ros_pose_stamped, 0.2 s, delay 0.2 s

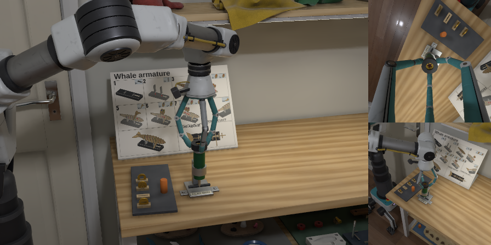R 574 -68 149, 0 1 -100, -6 100 1, 37, tips 0 -25 198, 22 13 199, -21 13 199. Camera 388 -1119 639, 13 92 -37, 99 -14 -1
pose: {position: {x: 0.5742, y: -0.0682, z: 0.1494}, orientation: {x: -0.028, y: 1.000, z: 0.003, w: 0.001}}
gripper: {position: 0.0371}
thumb: {thumb_x: 0.0000, thumb_y: -0.0247, thumb_z: 0.1984}
index: {index_x: 0.0218, index_y: 0.0129, index_z: 0.1989}
middle: {middle_x: -0.0214, middle_y: 0.0126, middle_z: 0.1988}

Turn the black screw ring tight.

pose: {position: {x: 0.5735, y: -0.0681, z: 0.1501}, orientation: {x: 0.165, y: 0.986, z: 0.002, w: -0.003}}
gripper: {position: 0.0225}
thumb: {thumb_x: 0.0000, thumb_y: 0.0022, thumb_z: 0.1890}
index: {index_x: -0.0091, index_y: -0.0091, index_z: 0.1849}
middle: {middle_x: 0.0101, middle_y: -0.0091, middle_z: 0.1847}
